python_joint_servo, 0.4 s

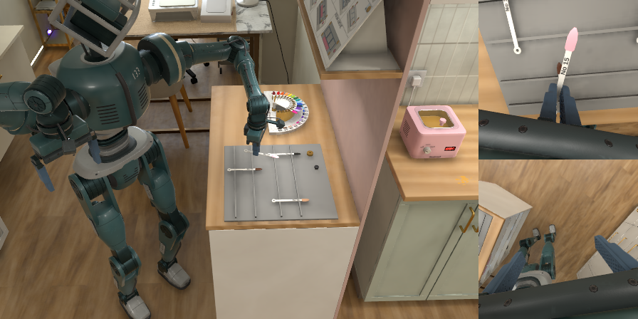R joints -16 132 41 99 -47 100 -146, 375 -300 506, 0 0 -100, 0 -100 0, 110. L joints 18 77 -37 118 70 -80 62, 342 373 108, 0 0 -100, 44 -90 0, 7. Torso joints 490. Base. Camera 1137 -554 1191, -51 53 -68, 73 68 -1
right.servo_j([-0.271, 2.303, 0.714, 1.722, -0.812, 1.738, -2.556])
right.gripper.move(0.110)
left.servo_j([0.316, 1.344, -0.638, 2.056, 1.228, -1.402, 1.080])
left.gripper.move(0.007)
torso.move(0.490)
base.move(0.000, 0.000, 0.000)

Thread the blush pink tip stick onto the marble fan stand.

left.servo_j([0.153, 1.728, -0.709, 1.994, 1.481, -1.008, 0.668])
left.gripper.move(0.000)
